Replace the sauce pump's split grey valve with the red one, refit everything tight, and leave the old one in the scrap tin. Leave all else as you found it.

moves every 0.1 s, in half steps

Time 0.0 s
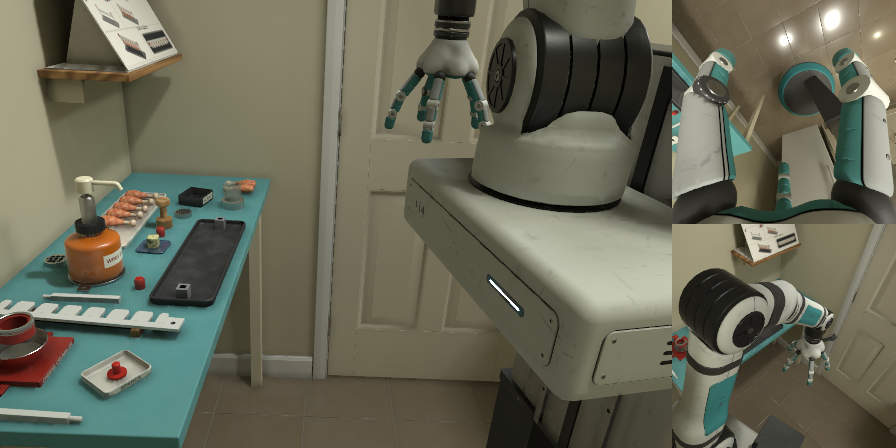C523 R548551491500600500521500402158t500410647i585472647m553573647r447573647l415472647e551430407

R499498498
B500498500
B502492500
B504484500
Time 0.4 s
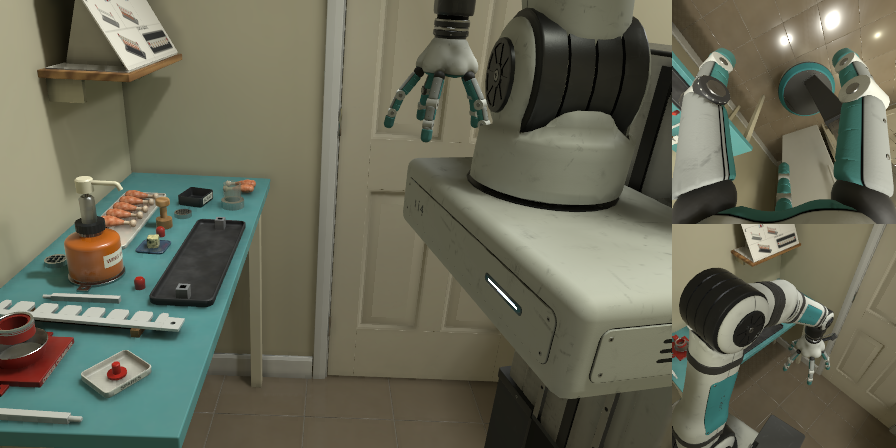C523 R547550492500600500521500402158t500410647i585472647m553573647r447573647l415472647e550430408

B506476501
B507469501
R497502505 B509461501
B510455500
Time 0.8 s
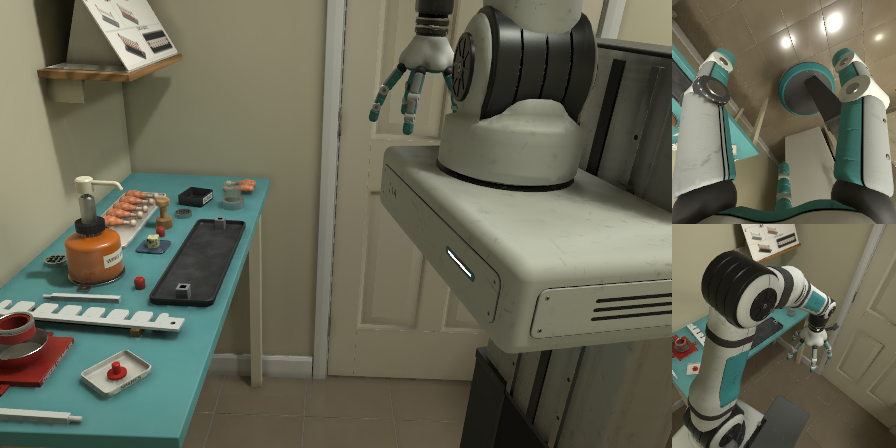C523 R540551506500600500522500402158t500410647i585472647m553573647r447573647l415472647e544430420

B511449501
B512445501
B514440501
B515437501
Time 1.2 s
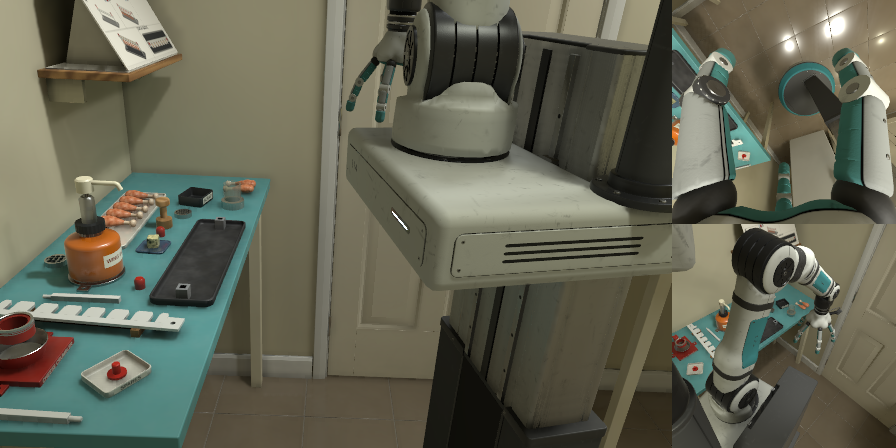C523 R529551529500600500522500402158t500410647i585472647m553573647r447573647l415472647e534430443

B515434501
B515432501
B516431501
B516431502
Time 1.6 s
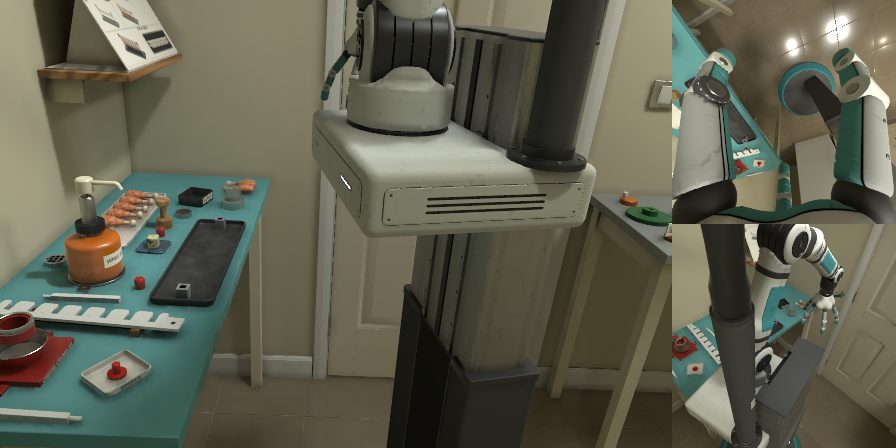C523 R515551557500600500522500403158t500410647i585472647m553573647r447573647l415472647e521430470

B515432502
B515434501
B514437501
B513441501
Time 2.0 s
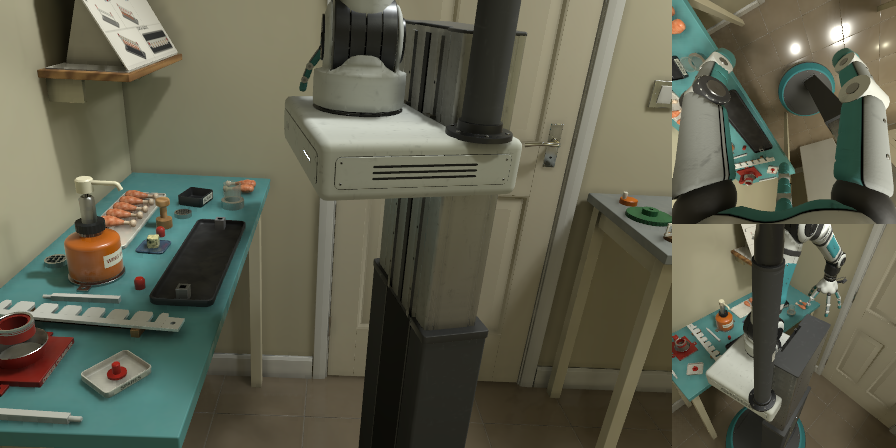C523 R502551584500600500523500403158t500410647i585472647m553573647r447573647l415472647e508430497

B512446501
B512451501
B510456501
B509463500
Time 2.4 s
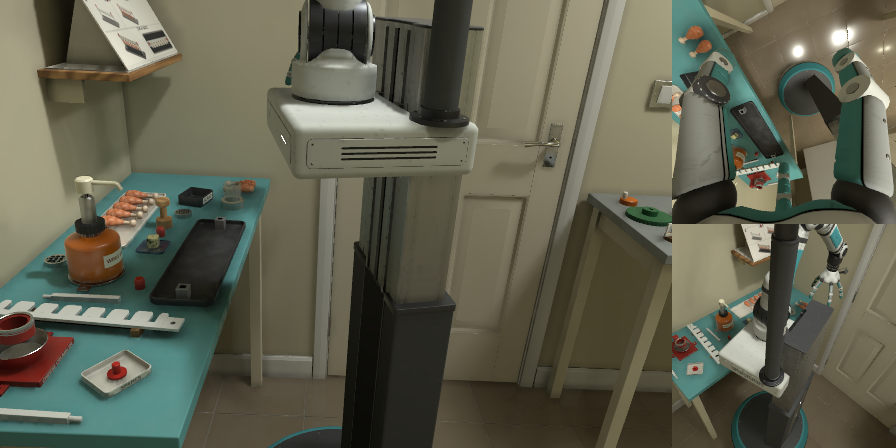C523 R492551603500600500523500403158t500410647i585472647m553573647r447573647l415472647e498430517

B507470500
B505477500
B503485501
B502493500
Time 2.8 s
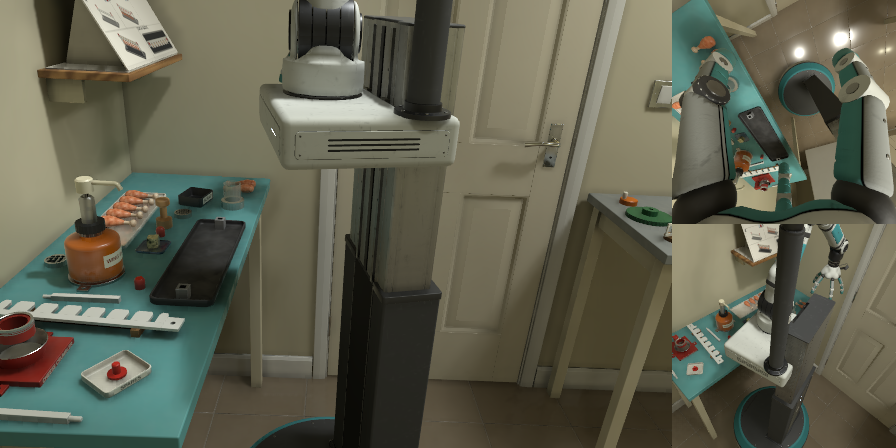C523 R488551611500600500523500403158t500410647i585472647m553573647r447573647l415472647e493430526

hold
hold
hold
hold
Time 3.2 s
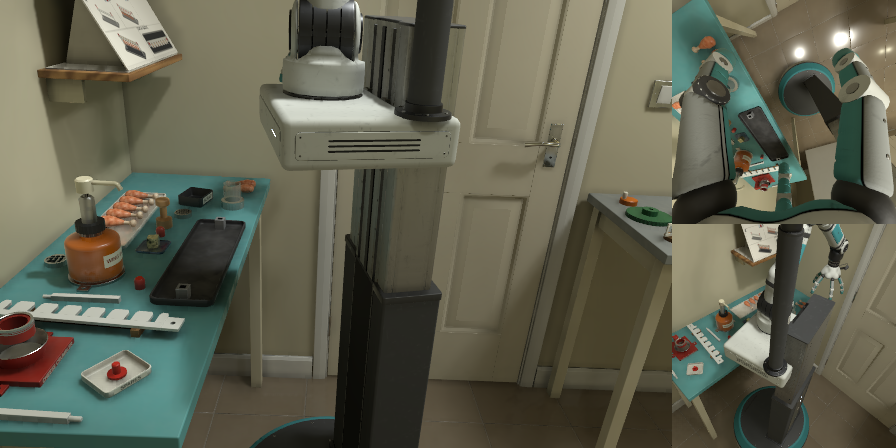C523 R489551610500600500523500403158t500410647i585472647m553573647r447573647l415472647e493430527

R479504484500482500500t500501500i499500500l501500500
R458508464500462500500t500504500i496501500m498497500r502497500l504501500
R438510444500440500500t500507500i493502500m496494500r504494500l507502500
R427514433500424500500t500509500i491503500m494492500r506492500l509503500
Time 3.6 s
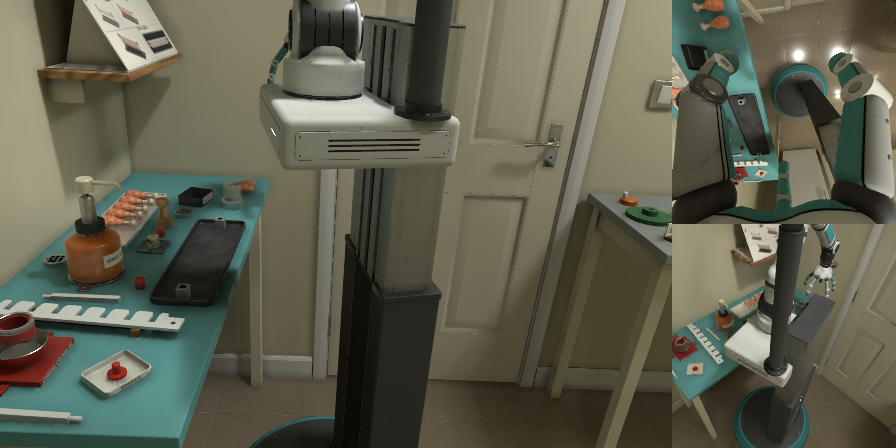C523 R481553604500600500548500412155t500414647i581473647m551570647r449569647l419473647e491429523

R421516430500414500500t500510500i490503500m494491500r506491500l509503500
R421516431500410500500t500509500i490503500m494491500r506491500l510503500
R424516434499408502500t500507500i490504500m494491500r506491500l510504500
R428516437499408502500t500505500i490504500m493491500r507491500l510504500
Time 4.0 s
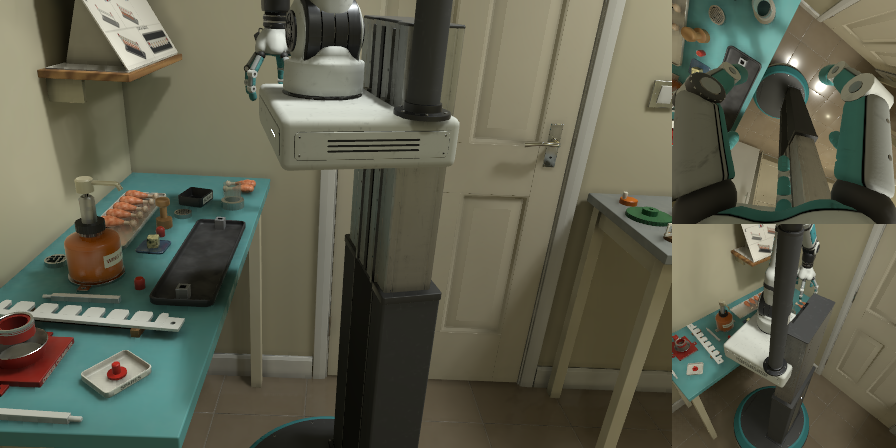C523 R462557587501600500595499470127t500427647i567478647m542557647r458557647l432478647e488427516

R431514438499408502500t500505500i490504500m493491500r507491500l510504500
R433514441498408501500t500506500i490503500m493491500r507491500l510503500
R432514443498408501500t500508500i489503500m494491500r506491500l511503500
R434514443499408502500t500508500i489503500m493491500r507491500l511503500
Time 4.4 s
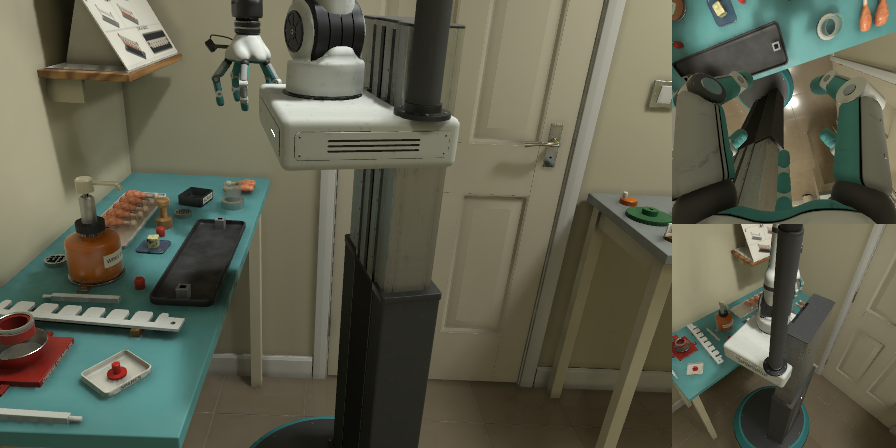C523 R447560574501600500592499539104t500435647i555482647m534546647r466546647l445482647e486427512

R436514444499408502500t500509500i489504500m493491500r507491500l511503500
R436514444499408502500t500509500i489504500m493491500r507491500l511504500
R436514446499408502500t500509500i489504500m493491500r507491500l511504500
R438514446498408499500t500509500i489504500m493490500r507490500l511504500
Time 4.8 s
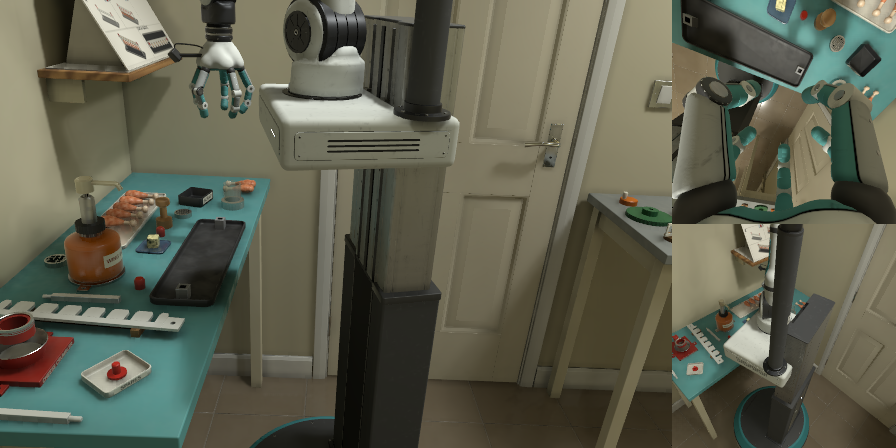C523 R434563562500600500545499589079t500446647i542486647m526536647r474536647l457486647e483427511

R438514446498408499500t500510500i489503500m494491500r506491500l511504500
R436512446499408502500t500510500i494502500m497495500r503495500l506502500
R436512446499408502500t500511499i496501499m498497499r502497499l504501499
R438514446498408501500t500511499
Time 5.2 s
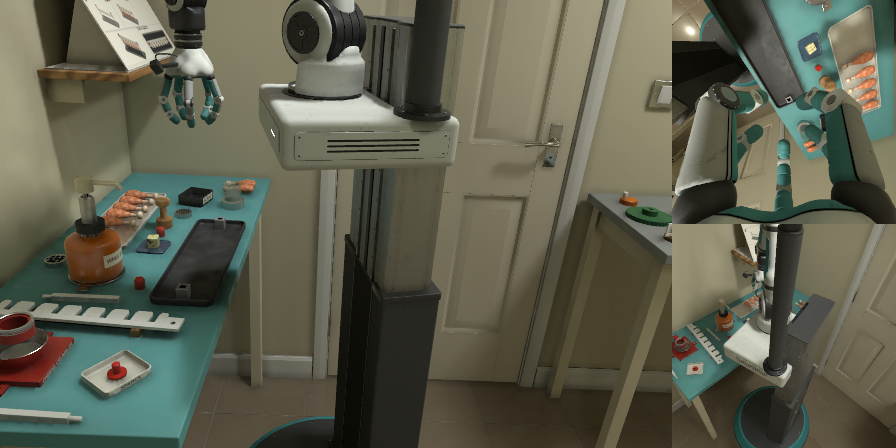C523 R420566550501600501477500597059t500459647i534489647m521529647r479529647l466489647e477428511

R438514446498410501500t500506500m499499500
R436514444499410502500t500504500l501500500
R435512441499408502500t500504499i492502498m495494498r505494498l508502498
R433514441498406499500t500501500i500500501m499500500r500500501l501500500
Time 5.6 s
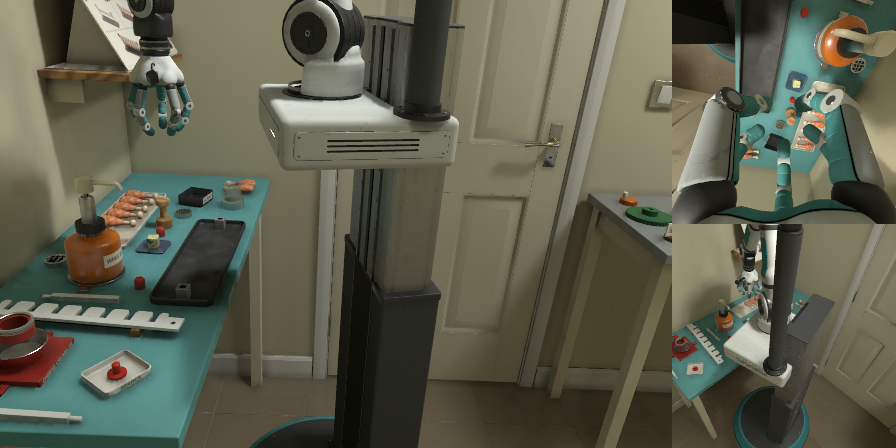C523 R405569537500600500420500560050t500465646i530490646m519526646r481526646l470490646e468430510

R431514440498408499500
R429516440499408502500i503499501r498502501
R428516437499408502500m501501500l498500501
R426516435498410501500
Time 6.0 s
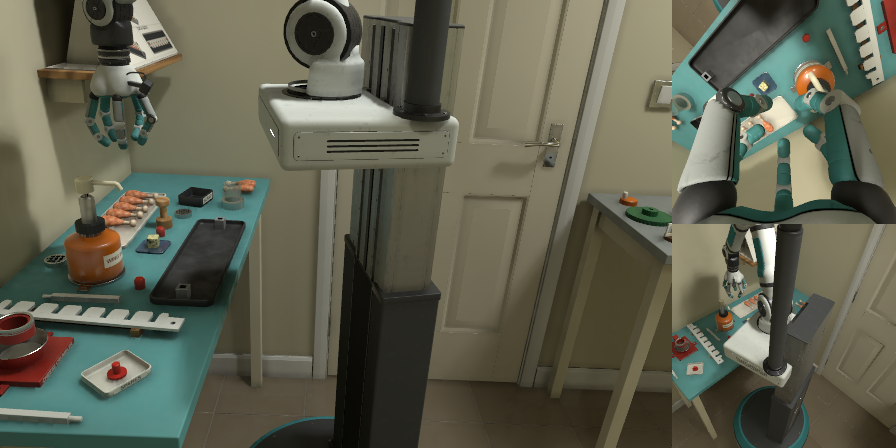C523 R389573523501600500400501494053t500465647i533489647m520528646r479528647l467489646e457434508

R428514435498416501500
R433514439499426502500
R448510453499444502500
R463506467499462502500
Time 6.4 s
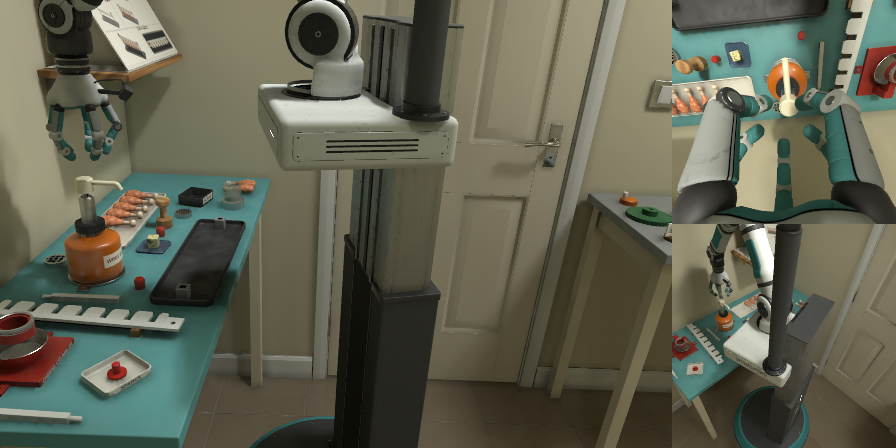C523 R376576511500600500415500447053t500465647i533489647m520528646r479528647l467489647e447439504

R482502483499480502500
hold
hold
hold
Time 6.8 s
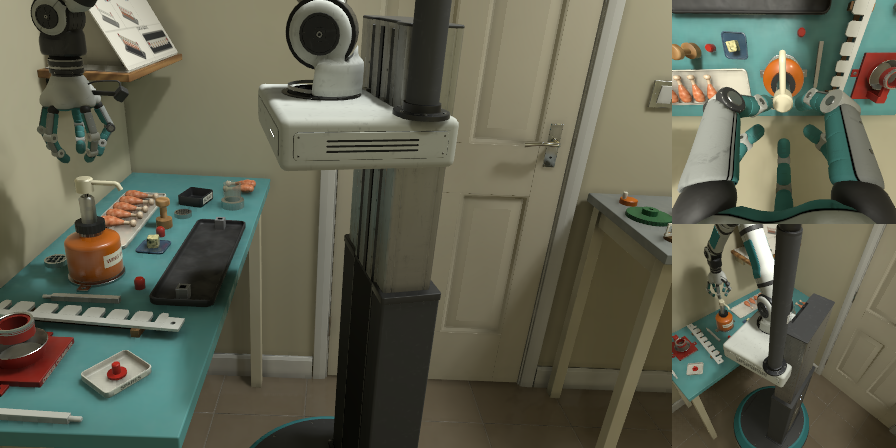C523 R374577509500600500419500442053t500465647i533489647m520528646r479528647l467489647e445440503

hold
hold
R503498503
hold
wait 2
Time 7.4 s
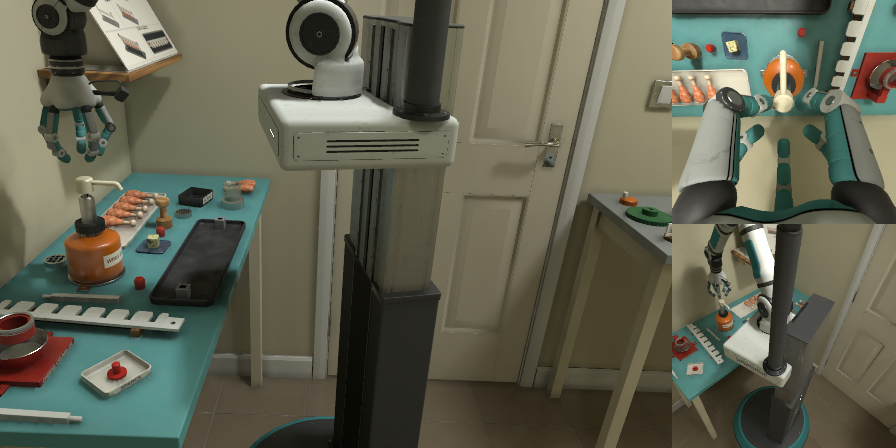C523 R374577510500600500418500442053t500465647i533489647m520528646r479528647l467489647e445440503

R502520501
R501544502
R501560502
R501562502500498500500
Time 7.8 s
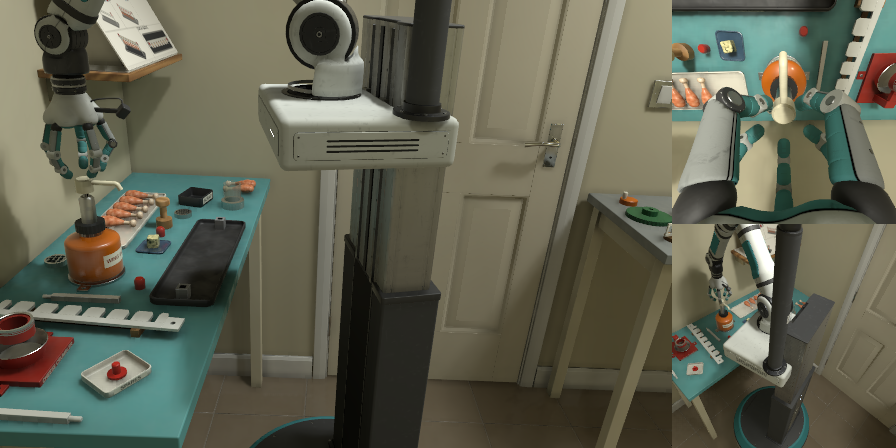C523 R374587510500600500419500442053t500465647i533489647m520528646r479528647l467489647e440444504

R504550501
R504532501
R504516501
hold
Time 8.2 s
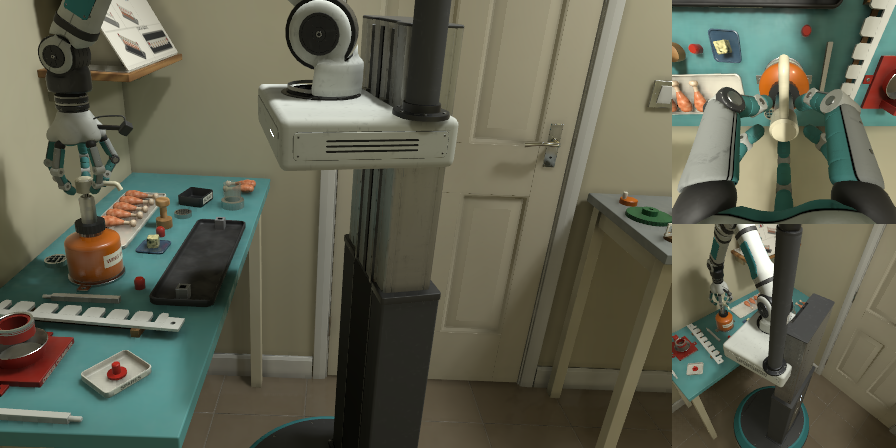C523 R375593510500600500419500441053t500465647i533489647m520528646r479528647l467489647e435448504

hold
hold
Rt500503500i497501500m499498500r502497500l504501500
Rt500507500i493502500m497495500r504494500l507502500
Rt500510500i490503500m495492500r506492500l510503500
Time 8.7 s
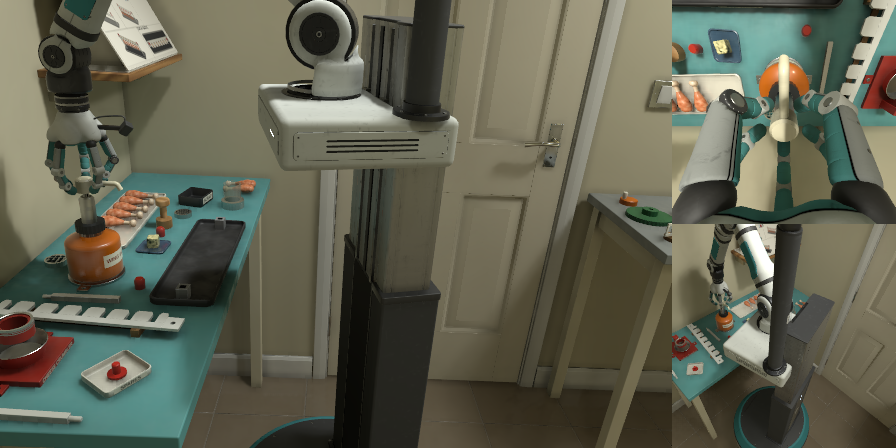C523 R375593510500600500419500441046t500469647i529490647m518525646r482524647l471491647e435448504

Rt500511500i489504500m493491500r507491500l511503500
Rt500511500i489504500m493491500r507491500l511504500
Rt500505500i495502500m494491500r504495500l506502500
Rt500502500i497501499m499499500r502498499l503501499
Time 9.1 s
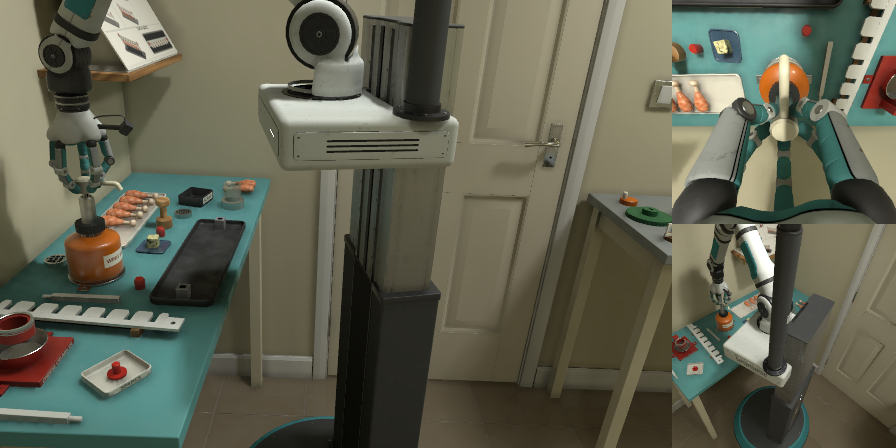C523 R375593510500600500419500441030t500477648i522493648m513518648r486519648l478493648e435448504

Rt500512493i482506489m490487490r511485489l518506489
Rt500523485i468510477m482475478r519473477l531510477
Rt500530479i461513467m477468468r524467467l539513467
Rm477469470r524468469l538512469
Rt500528481i461511469
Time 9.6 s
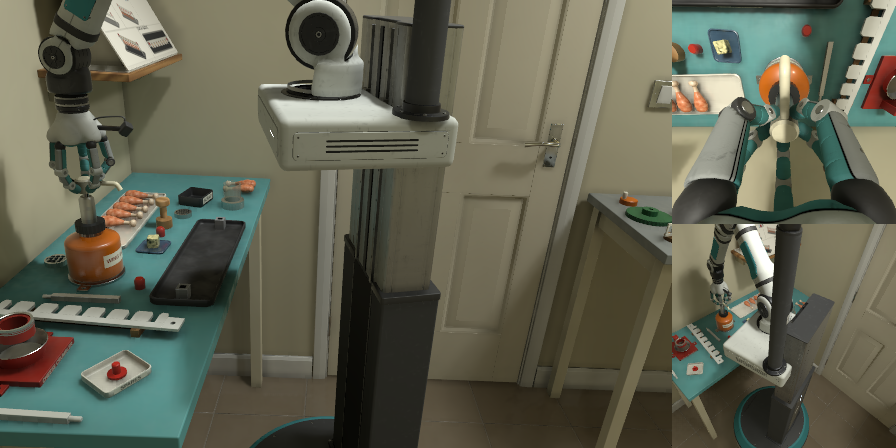C523 R375594510500600500419500441026t500479646i521494646m513517646r487517646l481494646e435449504

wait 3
R502494501
R502492501
hold
hold
R502486501i461510469r526470469l537513469
R502480501
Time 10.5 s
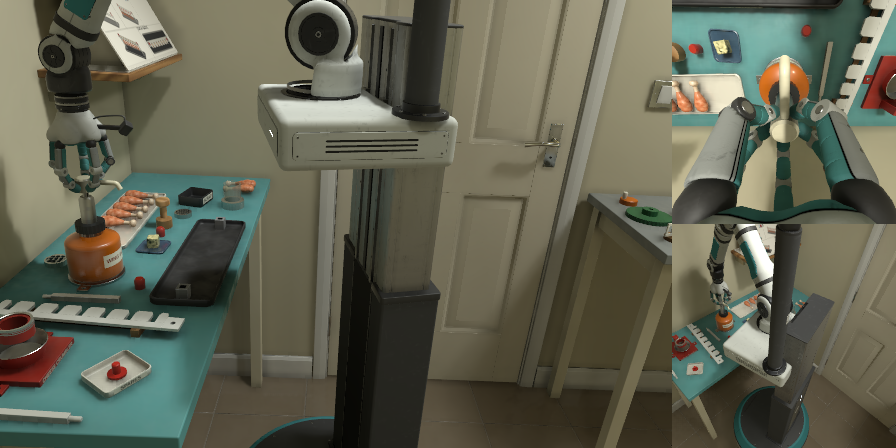C523 R375593510500600500419500441026t500479646i521494646m513517646r487517646l481494646e435448504

R502476501
R502476501
R502480501i461510469r525469470l537511470
R502482501
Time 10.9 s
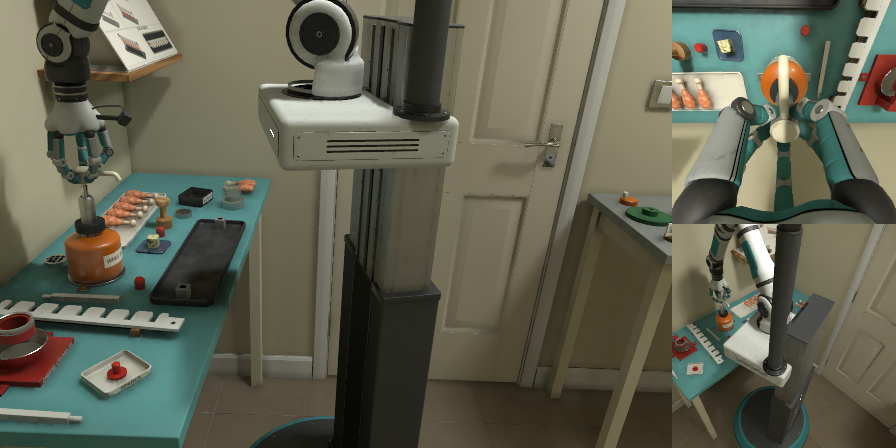C523 R374588510500600500419500441026t500479646i521494646m513517646r487517646l481494646e438446504

R502482501
R502482501
hold
R504496501
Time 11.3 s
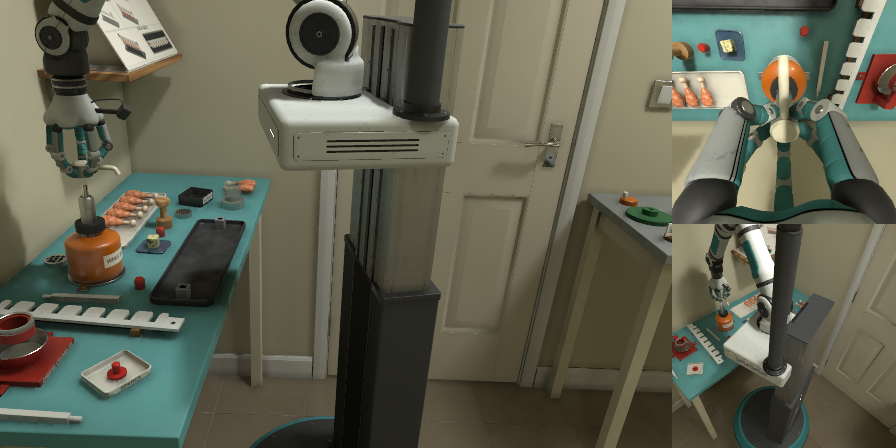C523 R374585510500600500419500441026t500479646i521494646m513517646r487517646l481494646e440444504

hold
hold
R502498501
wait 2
R502500501
hold
Ri461509469m476469470r525470470l537511471
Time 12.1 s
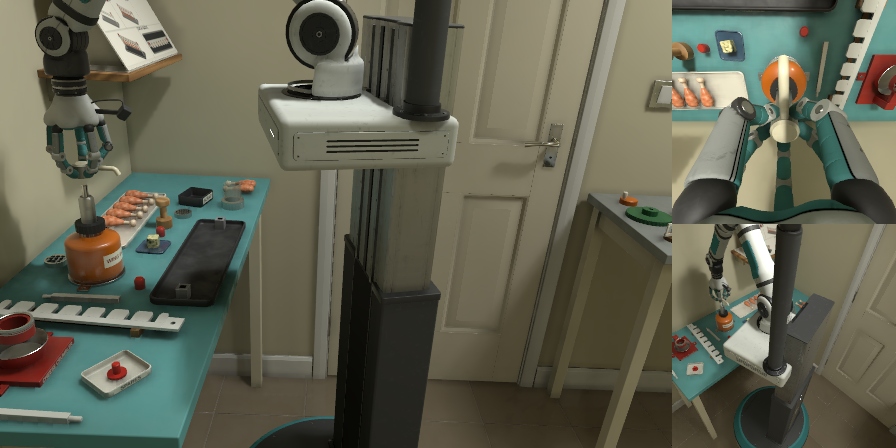C523 R374586510500600500419500441026t500479646i521494646m513517646r487517646l481494646e439444504

hold
hold
R510488492498506499500t500523486i466508476m479474477r522475477l531509478
R522480481498512499500t500519489i470506481m481478481r520479482l527508483
R540492459500520500500t500517490i474505484m483481484r518482485l524507485
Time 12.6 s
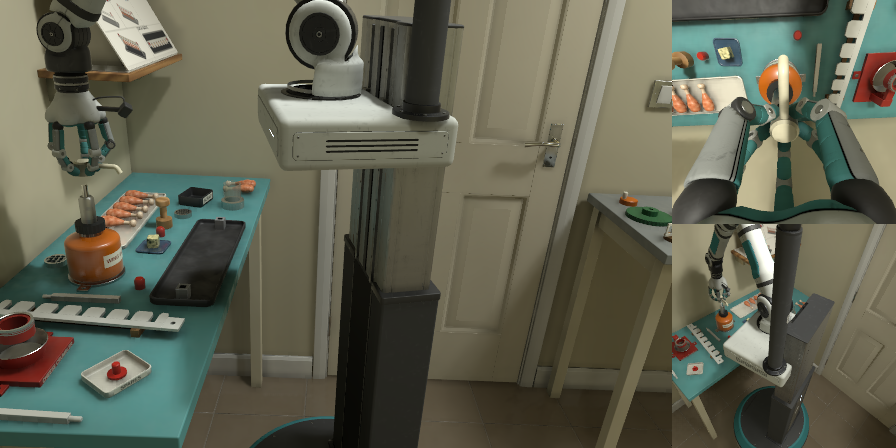C523 R377583507500600499415500447027t500479646i521493647m513517646r488518646l480494646e442443503

R558512439500530500500t500515492i476504486m485483487r516483487l521506488
R566528429500538500500t500514493i478504488m486485488r514485489l519506489
R569536427500544500500t500513493i479503489m486486489r513486490l518505490
R569542427500548500500t500513494i480503490m487487490l517505491
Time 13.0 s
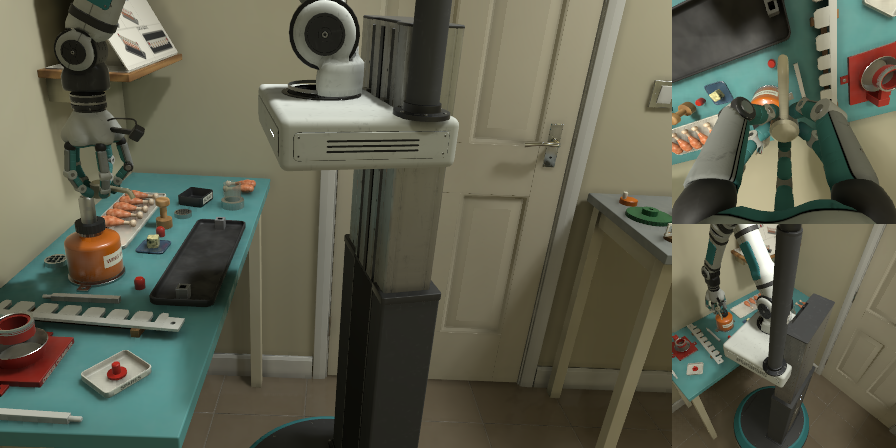C523 R392590491500600500403500474027t500478646i521493647m513518646r488518646l480493647e445440496

R569546427498550499500t500512494i481503490r512487491l516504491
R568548429498550499500m488488491l516504492
R568550431498552499500t500512494i482503490r511488492
R566550431498554499500i482503491l515504492
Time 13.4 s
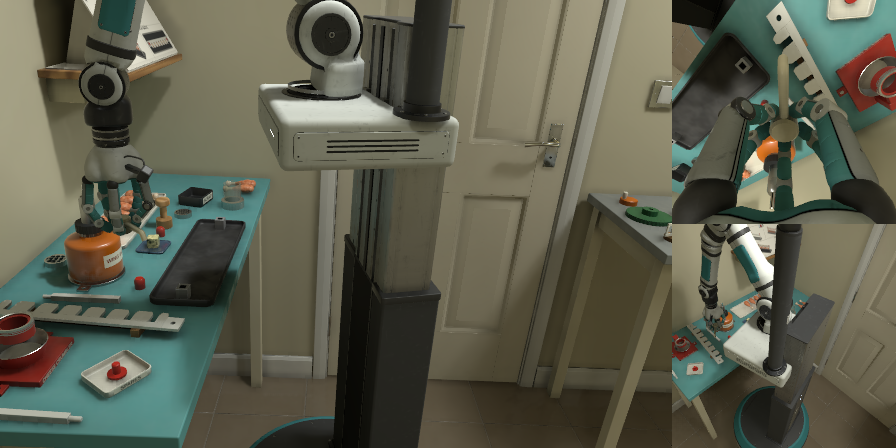C523 R407601475500600500401500513027t500478647i521493647m513518646r488518646l480493647e442443486

R566552431500554500500t500511494
R565554433500554500500r511488492
R565554433498554499500r510488492
R565556434498552499500m489489491
